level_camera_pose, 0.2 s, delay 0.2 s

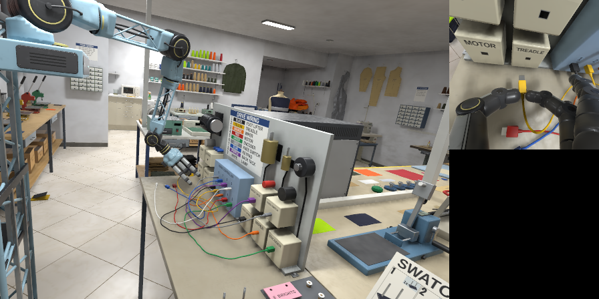R -144 488 1333, 69 71 17, 37 -14 -92, 7, tips 0 -18 159, 30 95 176, 0 12 161, -30 95 176. Base. Camera 565, 3 24 97, 99 -11 0
R464622583569571517537486408007t500500500i500500500m500500500r500500500 B500500500

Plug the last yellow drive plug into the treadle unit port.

R475625585571570508526485405000t500519487m500471479
